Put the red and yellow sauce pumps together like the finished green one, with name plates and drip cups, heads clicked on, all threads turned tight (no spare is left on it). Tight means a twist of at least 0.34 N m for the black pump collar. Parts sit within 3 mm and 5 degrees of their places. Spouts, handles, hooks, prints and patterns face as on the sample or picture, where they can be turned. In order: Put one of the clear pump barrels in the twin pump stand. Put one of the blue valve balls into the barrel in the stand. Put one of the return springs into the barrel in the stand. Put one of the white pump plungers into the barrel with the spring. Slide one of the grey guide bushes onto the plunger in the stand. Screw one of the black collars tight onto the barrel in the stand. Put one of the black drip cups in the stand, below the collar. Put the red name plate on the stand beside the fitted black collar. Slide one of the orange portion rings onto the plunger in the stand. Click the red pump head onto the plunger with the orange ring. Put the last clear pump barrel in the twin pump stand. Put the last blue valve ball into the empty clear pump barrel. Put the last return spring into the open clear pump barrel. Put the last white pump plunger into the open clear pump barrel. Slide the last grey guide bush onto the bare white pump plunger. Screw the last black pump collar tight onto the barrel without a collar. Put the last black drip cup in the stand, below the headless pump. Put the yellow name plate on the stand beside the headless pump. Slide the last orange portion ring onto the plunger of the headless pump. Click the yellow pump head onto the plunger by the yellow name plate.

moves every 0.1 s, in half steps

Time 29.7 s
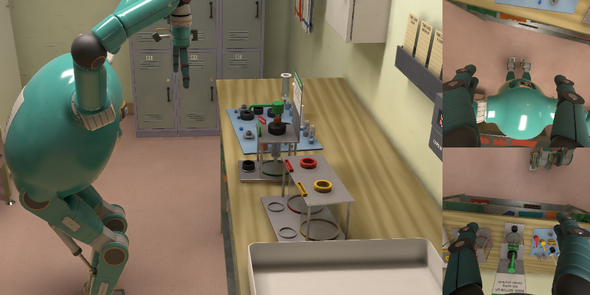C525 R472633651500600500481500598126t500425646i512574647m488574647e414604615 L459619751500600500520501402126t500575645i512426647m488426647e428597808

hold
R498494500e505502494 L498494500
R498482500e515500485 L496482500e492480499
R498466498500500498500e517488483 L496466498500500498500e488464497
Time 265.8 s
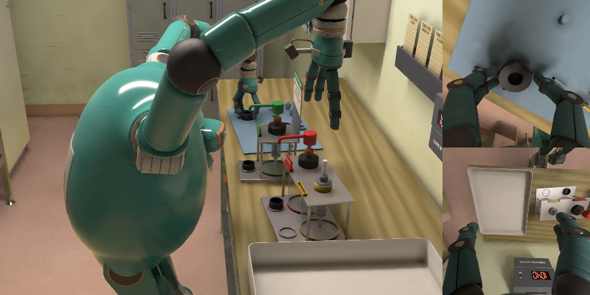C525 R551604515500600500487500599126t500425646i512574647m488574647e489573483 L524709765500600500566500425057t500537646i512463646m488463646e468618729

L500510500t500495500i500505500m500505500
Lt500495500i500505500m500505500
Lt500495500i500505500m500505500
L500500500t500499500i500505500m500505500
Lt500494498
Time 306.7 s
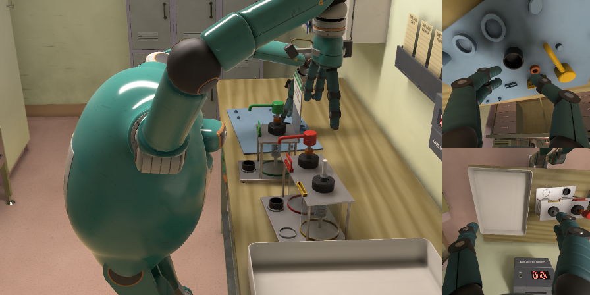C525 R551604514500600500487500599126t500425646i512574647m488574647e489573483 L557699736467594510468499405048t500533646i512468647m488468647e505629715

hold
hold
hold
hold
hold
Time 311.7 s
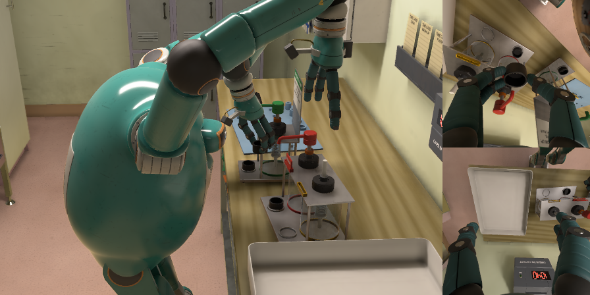C525 R551604514500600500487500599126t500425646i512574647m488574647e489573483 L526661588530594515445504584032t500525645i512476647m488475647e529593652

L543600432504544498500e525564444
L545604436504546500500e522568452
L547608440504546500500
L550604446502544498500
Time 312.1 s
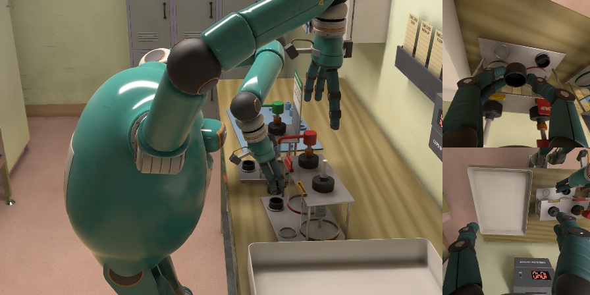C525 R551604514500600500487500599126t500425646i512574647m488574647e489573483 L536683574534594508476500597032t500525645i512476647m488475647e534607640

L544598454500540500500
L539584465500534500500
L530562477500526498500
L519542488500516498500
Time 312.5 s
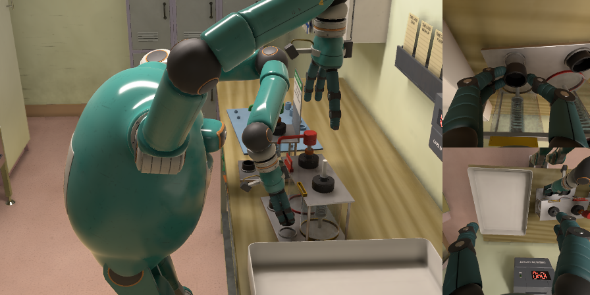C525 R551604514500600500487500599126t500425646i512574647m488574647e489573483 L542699567534594501497500600032t500525645i512476647m488475647e535619635

L510524495498510500500
L504512498
hold
hold
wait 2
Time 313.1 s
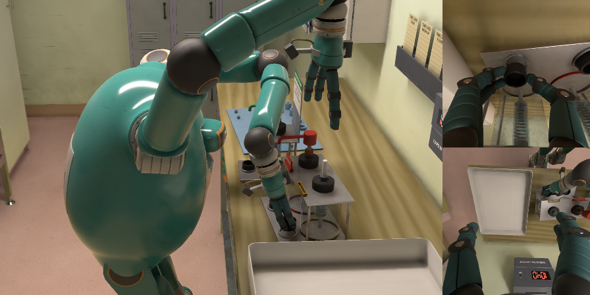C525 R551604514500600500487500599126t500425646i512574647m488574647e489573483 L544702566534594499502500600032t500525645i512476647m488475647e536621635

hold
L500510502
L498520502
L498520502
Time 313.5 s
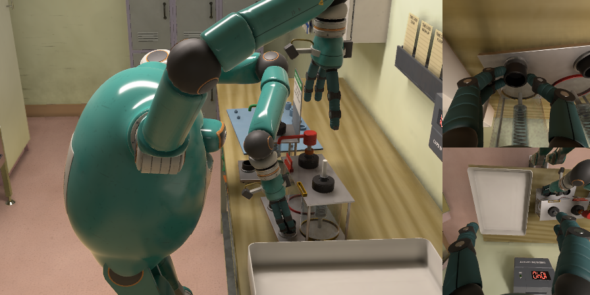C525 R551604514500600500487500599126t500425646i512574647m488574647e489573483 L543705566534594499502500600032t500525645i512476647m488475647e536622635

L498516500
L500512500
L500510500
L500508500
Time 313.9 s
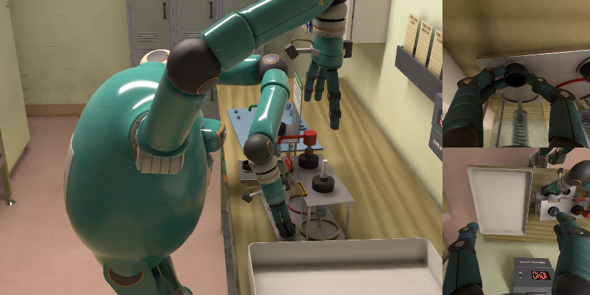C525 R551604514500600500487500599126t500425646i512574647m488574647e489573483 L543707566534594499502501600032t500525645i512476647m488475647e536624635

L500504500
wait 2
Lt500496499i500503499m500503499
Lt500501500i500501500m500501500
Lt500502500i500499500m500498500
Lt500503500i500497500m500497500
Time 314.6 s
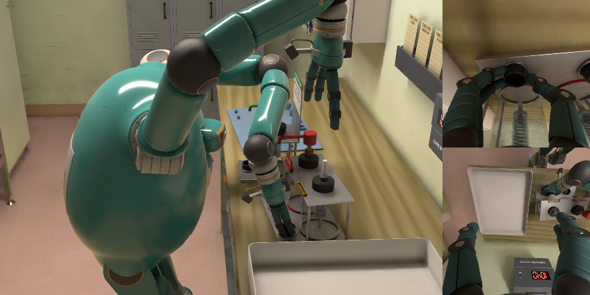C525 R551604514500600500487500599126t500425646i512574647m488574647e489573483 L543707566534594499502500600035t500526646i512475647m488474647e536624635

Lt500504500i500496500m500496500
Lt500505500i500494500m500495500
Lm500497500
Li500497500
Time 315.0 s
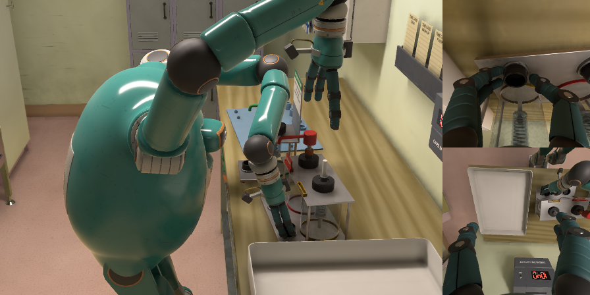C525 R551604514500600500487500599126t500425646i512574647m488574647e489573483 L543707566534594499502500600044t500531646i512470647m488469647e536624635

hold
hold
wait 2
L496482500
L490458501
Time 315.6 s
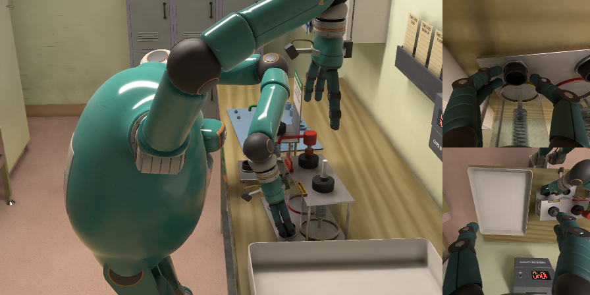C525 R551604514500600500487500599126t500425646i512574647m488574647e489573483 L543705566534594499502500600046t500532646i512469647m488469647e536623635

L482430503500494500500
L477410508500488502500t500496500i500505500m500505500
L473396518500480504500t500488500i500512500m500512500
L471390535500474506500t500488500i500512500m500512500
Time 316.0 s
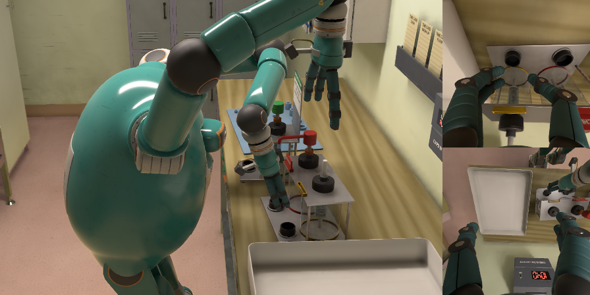C525 R551604514500600500487500599126t500425646i512574647m488574647e489573483 L537684569533594503490501600033t500525646i512475647m488476647e535612637

L470390551500470506500t500497499i500503499m500503499
L471396563500470506500t500498500i500503500m500503500
L470402573500470506500t500497499i500502499m500502499
L471410581499470506500t500493499i500506499m500506499
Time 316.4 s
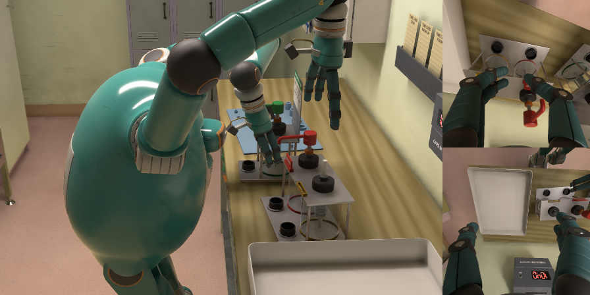C525 R551604514500600500487500599126t500425646i512574647m488574647e489573483 L531662583528596508469501595024t500521645i512480646m488480646e531598649

L473418589499470506500t500499500i500501500m500501500
L476424596499470508500t500498500i500503500m500503500
L479434604499470506500t500502501i500499501m500498501e460464602
L481446612499470506500t500498500i500501500m500501500e453474608
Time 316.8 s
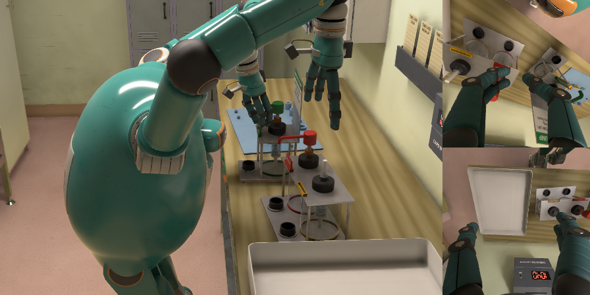C525 R551604514500600500487500599126t500425646i512574647m488574647e489573483 L525646605522597512449501586020t500519645i512482646m488482646e525589669

L484460618499470506500t500501500i500500501m500499500e447490615
L488472621499470506500e440504619
L492484625497470506500e428514618
L496494627497470506500e417524617
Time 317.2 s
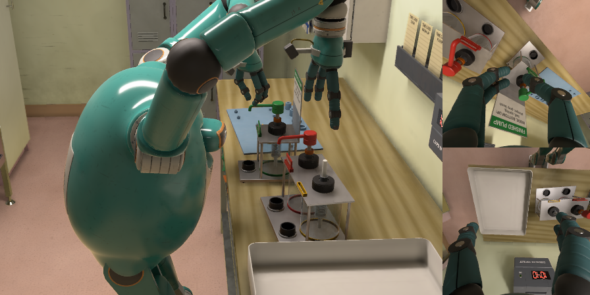C525 R551604514500600500487500599126t500425646i512574647m488574647e489572483 L522641628516598513433501574020t500519645i512482647m488482646e511589695

L500504626496470504500i500500499e411534608
L504510626498470504500e402534596
L508522624496470504500e398538581
L512530621496470504500e397536567
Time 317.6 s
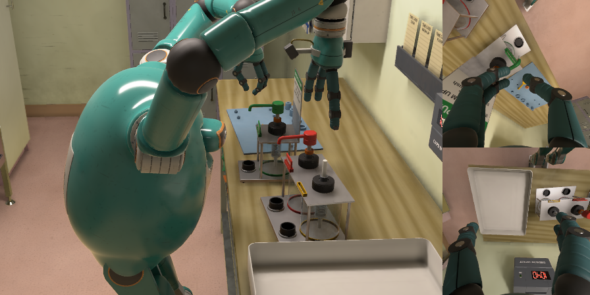C525 R551604514500600500487500599126t500425646i512574647m488574647e489573483 L523644658508599512417501555021t500520645i512482646m488481646e489597716

L516540617496470502500
L519550613496470502500
L523560608496470502500
L525566604496470502500
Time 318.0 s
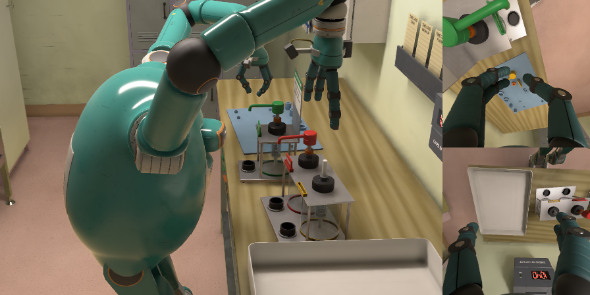C525 R551604514500600500487500599126t500425646i512574647m488574647e489573483 L527656683503600509406500535021t500520645i512482646m488481646e470604725

L524572600496470500500
L526576596496472500500
L526580592494472500500
L526582590494470499500
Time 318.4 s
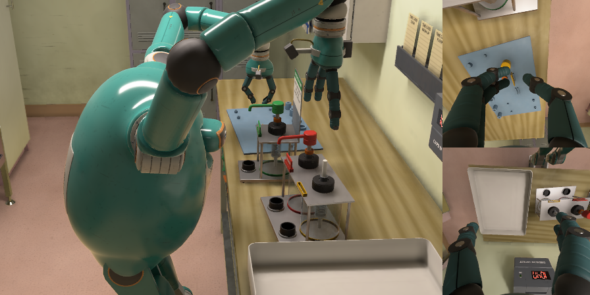C525 R551604514500600500487500599126t500425646i512574647m488574647e489573483 L532673704500600505401500513021t500520645i512482646m488481646e463608728

L525584588494470499500
L525584586496472498500
L522578574496474500500
L519568561496478498500
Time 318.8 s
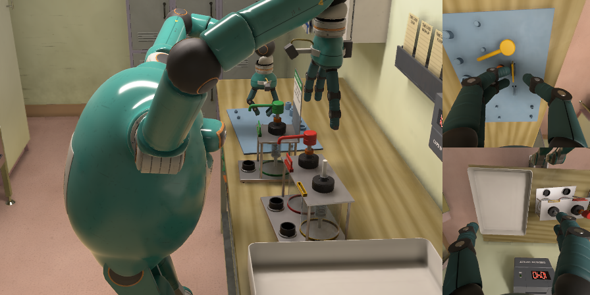C525 R551604515500600500487500599126t500425646i512574647m488574647e489573483 L536691721499600501400499493021t500520645i512482646m488481646e465612729

L513550541498484498500e516510503
L508532523498490498500
L505516510
L500512504500498500500
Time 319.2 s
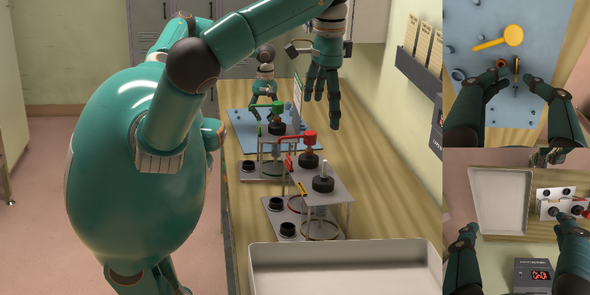C525 R551604514500600500487500599126t500425646i512574647m488574647e489572483 L538697726500600500401500486021t500520645i512482646m488481646e467614729

hold
hold
hold
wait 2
L498512502
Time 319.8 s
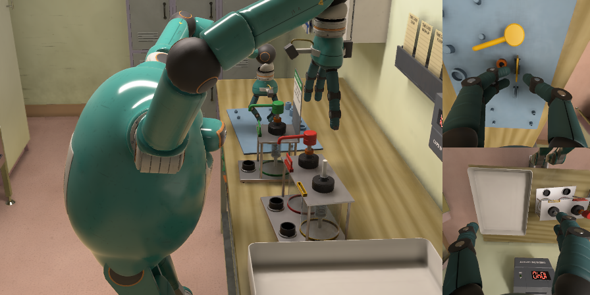C525 R551604514500600500487500599126t500425646i512574647m488574647e489572483 L538698726501600500401501486021t500520645i512482646m488481646e467614729

L496524502
L496532502500500502500
L498534502t500497500i500503500m500503500
L500528500t500496500i500504500m500504500
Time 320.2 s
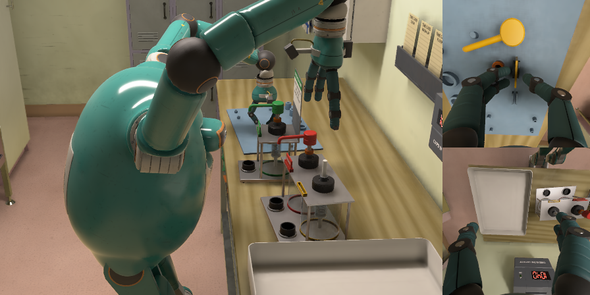C525 R551604514500600500487500599126t500425646i512574647m488574647e489572483 L537704727500600500401500486019t500518645i512483646m488482646e469616729

L500520500m500504500
Lt500496500i500504500m500504500
Lt500496500i500504500m500504500
Li500504500m500504500
